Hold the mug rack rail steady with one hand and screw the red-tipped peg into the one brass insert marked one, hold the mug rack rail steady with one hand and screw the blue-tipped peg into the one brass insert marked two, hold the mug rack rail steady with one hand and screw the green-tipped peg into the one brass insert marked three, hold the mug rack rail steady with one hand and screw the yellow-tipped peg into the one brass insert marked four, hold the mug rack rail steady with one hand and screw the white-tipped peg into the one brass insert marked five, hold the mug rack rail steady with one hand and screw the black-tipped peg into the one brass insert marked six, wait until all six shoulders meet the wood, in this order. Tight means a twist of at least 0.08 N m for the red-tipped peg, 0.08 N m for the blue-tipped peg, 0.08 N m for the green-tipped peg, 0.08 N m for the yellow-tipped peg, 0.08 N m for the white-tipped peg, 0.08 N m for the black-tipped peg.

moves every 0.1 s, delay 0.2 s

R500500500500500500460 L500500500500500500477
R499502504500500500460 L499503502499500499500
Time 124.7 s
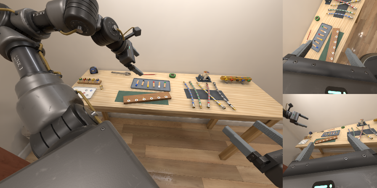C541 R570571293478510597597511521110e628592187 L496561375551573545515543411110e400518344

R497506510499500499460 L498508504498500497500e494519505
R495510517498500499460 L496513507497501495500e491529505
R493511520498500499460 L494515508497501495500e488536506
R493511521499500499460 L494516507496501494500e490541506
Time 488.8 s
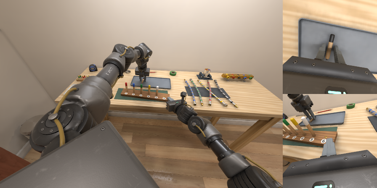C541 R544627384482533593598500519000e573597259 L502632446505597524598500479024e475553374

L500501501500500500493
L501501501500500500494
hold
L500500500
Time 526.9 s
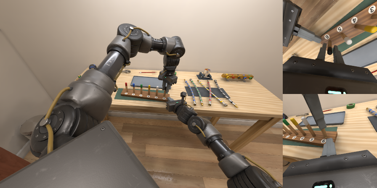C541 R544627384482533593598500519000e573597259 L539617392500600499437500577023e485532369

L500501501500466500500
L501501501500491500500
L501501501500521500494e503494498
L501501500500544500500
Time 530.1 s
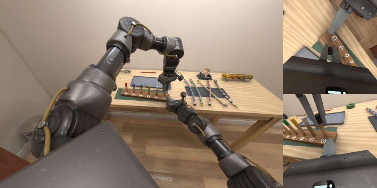C541 R544627384482533593598500519000e573597259 L538618392500600500407500463013e486527367

hold
hold
hold
hold
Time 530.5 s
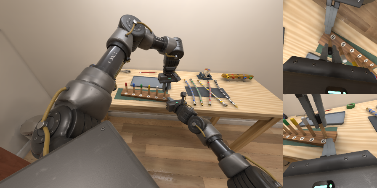C541 R544627384482533593598500519000e573597259 L539618392500600500402500482013e486526366

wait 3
L500499500500499500515
L500499500500495500510
L500500500500476501500
L500501501500456501500
L501501501500446500500
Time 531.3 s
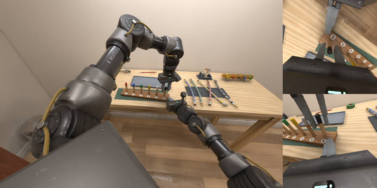C541 R544627384482533593598500519000e573597259 L538617392500600500403500475024e486526366

L501501501500444500500
L500502501500443500500
L500501501500444500500
L500501501500444500500e499506502
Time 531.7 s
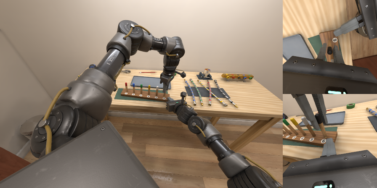C541 R544627384482533593598500519000e573597259 L539617392500600500450500414023e485530368

L501501500500444500500e501500500
L501501500500444501500
L501500500500444501500e500501500
L500501501500444500500e500499500
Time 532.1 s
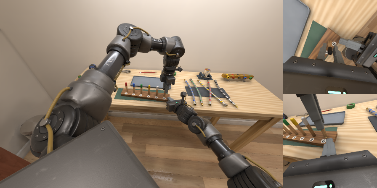C541 R544627384482533593598500519000e573597259 L539617392500600500529500404023e484532368

L500501501501444500500e499498500
L500501501500444501500
L500501501500443500500e501500500
L500501501500443500500e500496499
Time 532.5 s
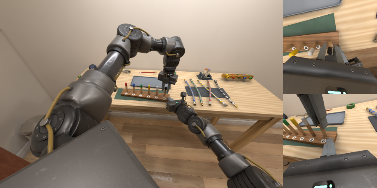C541 R544627384482533593598500519000e573598259 L539617391500600500590500457023e485533369

L500500501500444500500
L501501500500445501500e501499499
L500502501500444501500
L501500501500444500500e500499500
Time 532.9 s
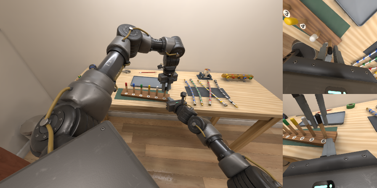C541 R544627384482533593598500519000e573597259 L538617392500600499592500538023e484533369

L500501501500444500500e500499500
L500500501500444501500e501498499
L500501500500444501500e500501500
L501501500500444500500e500500500
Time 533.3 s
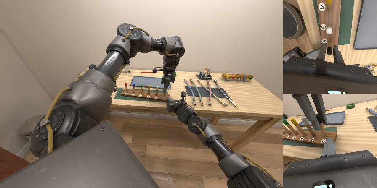C541 R544627384482533593598500519000e573597259 L539617392500600500534501594023e485532369

L500501501500443500500e499502501
L500501501500444500500e500499500
L500501501500444501500
L501501500500444501500e499505501
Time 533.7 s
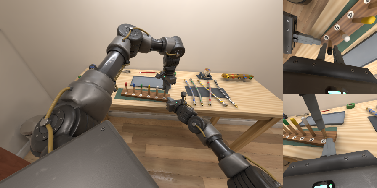C541 R544627384482533593598500519000e573598259 L538617392500600499453500588023e484533369

L501501501500447500493
L500501501500466500500
L500501501500491500500
L500501501500521500493
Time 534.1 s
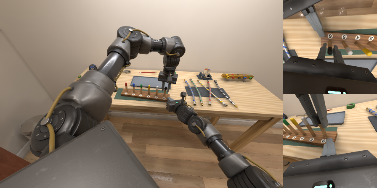C541 R544627384482533593598500519000e573597259 L539617392500600499405500531023e484535369

L501500500500544500500e501490497
L500500500500554500495
L500500501499556500500
L500501501499557500495
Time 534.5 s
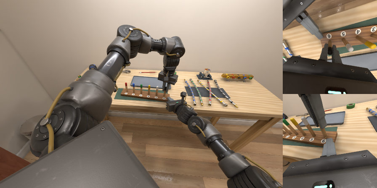C541 R544627384482533593598500519000e573597259 L539618392500600500423500564013e484533369

L500500500500557500504e503488496
L500500501500557500500e501492497
L500500501499557500500
L500500501499556500500e500500500
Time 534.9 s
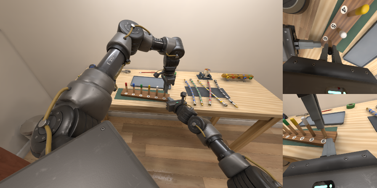C541 R544627384482533593598500519000e573597259 L538618392500600500496500600013e485530367

L500500500499556500500
L500500501499557500500e499500500
L500500501499557500500
L500500501499556500500e499501500
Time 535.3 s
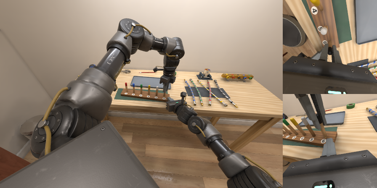C541 R544627384482533593598500519000e573597259 L539618392499600500571501570013e486529367

L500500500499556500500
L500500501499556500500e500500500
L500500501499557500500e500503501
L500500501499556500500
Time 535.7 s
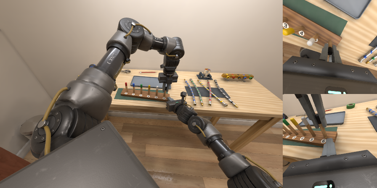C541 R544627384482533593598500519000e573597259 L538617392500600500600500505013e485528367

L500500501499556500500e501500500
L500500501499556500500
L500500501499557500500e500500500
L500500500500557500500e500502501
